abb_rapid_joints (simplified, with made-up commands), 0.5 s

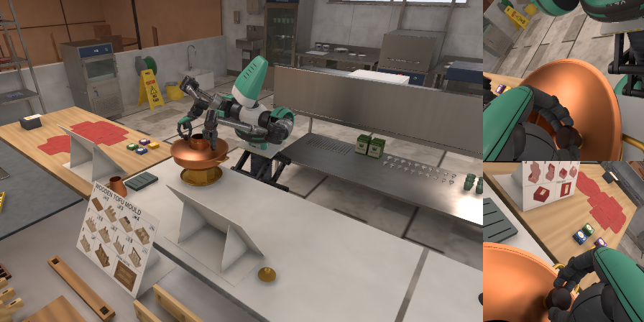R joints 148 33 -115 106 99 -109 130, 484 -175 232, 0 0 -100, 32 -95 0, 24, tips 15 27 124, 24 65 125, 6 68 125, -10 42 56, -22 42 51. L joints 116 28 -83 77 136 -97 -72, 476 36 232, 0 0 -100, 65 76 0, 24, tips 16 -27 125, 24 -65 125, 6 -67 125, -10 -43 56, -22 -42 51. Torso joints 174. Base. Camera 1580 1115 981, -68 -55 -48, -62 78 0
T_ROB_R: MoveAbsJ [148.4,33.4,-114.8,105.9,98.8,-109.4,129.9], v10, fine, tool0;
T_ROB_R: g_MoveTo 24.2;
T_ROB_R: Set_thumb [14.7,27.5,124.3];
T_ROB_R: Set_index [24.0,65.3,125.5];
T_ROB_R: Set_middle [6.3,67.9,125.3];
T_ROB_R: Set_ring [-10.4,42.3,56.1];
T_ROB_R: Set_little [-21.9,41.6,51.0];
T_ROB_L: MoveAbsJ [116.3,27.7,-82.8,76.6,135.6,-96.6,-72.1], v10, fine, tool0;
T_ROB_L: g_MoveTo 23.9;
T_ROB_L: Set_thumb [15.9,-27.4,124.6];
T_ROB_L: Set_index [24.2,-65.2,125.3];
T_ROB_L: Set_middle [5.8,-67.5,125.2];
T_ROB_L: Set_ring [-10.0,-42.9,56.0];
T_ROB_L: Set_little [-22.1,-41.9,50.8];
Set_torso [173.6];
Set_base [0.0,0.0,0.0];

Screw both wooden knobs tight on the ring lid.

T_ROB_R: MoveAbsJ [150.2,41.1,-113.4,114.5,91.3,-100.7,111.5], v80, fine, tool0;
T_ROB_R: g_MoveTo 34.7;
T_ROB_R: Set_thumb [14.3,20.1,124.5];
T_ROB_R: Set_index [23.6,72.5,125.3];
T_ROB_R: Set_middle [6.2,74.3,125.4];
T_ROB_R: Set_ring [-10.4,42.3,57.1];
T_ROB_R: Set_little [-21.1,40.9,51.8];
T_ROB_L: MoveAbsJ [118.9,35.7,-85.3,87.5,132.4,-82.0,-51.7], v100, fine, tool0;
T_ROB_L: g_MoveTo 34.1;
T_ROB_L: Set_thumb [16.1,-20.5,124.8];
T_ROB_L: Set_index [24.3,-72.2,125.4];
T_ROB_L: Set_middle [5.4,-73.8,125.3];
T_ROB_L: Set_ring [-10.3,-42.2,56.2];
T_ROB_L: Set_little [-21.4,-40.9,51.8];
Set_base [-0.1,0.0,0.0];
